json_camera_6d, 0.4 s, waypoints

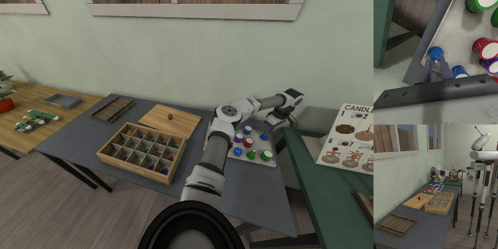R 461 40 708, -1 71 70, -89 31 -33, 20. Base. Camera 582, 0 -72 -70
{"arm": {"position": [0.461, 0.040, 0.708], "rotation": [0.448, 0.630, -0.635, -0.894, 0.308, -0.325], "gripper": 0.020}, "base": [0.000, 0.000, 0.000]}

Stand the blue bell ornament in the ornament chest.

{"arm": {"position": [0.461, 0.041, 0.708], "rotation": [0.448, 0.629, -0.635, -0.894, 0.308, -0.325], "gripper": 0.014}, "base": [0.000, 0.000, 0.000]}
